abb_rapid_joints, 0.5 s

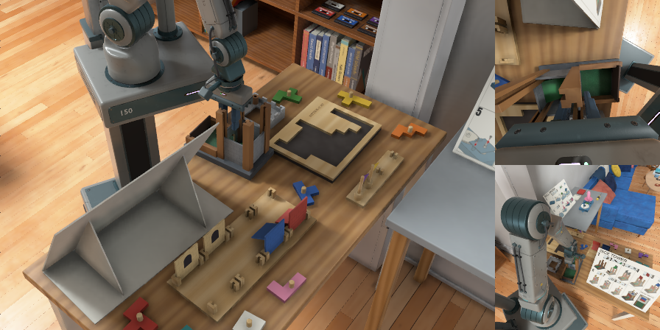R joints -36 19 -9 138 7 23 -99, 358 155 111, 1 0 -100, -86 -51 -1, 24. Torso joints 543. Base. Camera 1383 -311 1079, -63 32 -71, 44 90 1
MoveAbsJ [-36.3,19.0,-9.5,137.7,6.6,23.0,-99.3], vmax, fine, tool0;
g_MoveTo 24.0;
Set_torso [542.7];
Set_base [0.0,0.0,0.0];

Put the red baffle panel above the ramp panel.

MoveAbsJ [-38.1,6.8,-11.2,132.6,1.3,40.0,-94.6], vmax, fine, tool0;
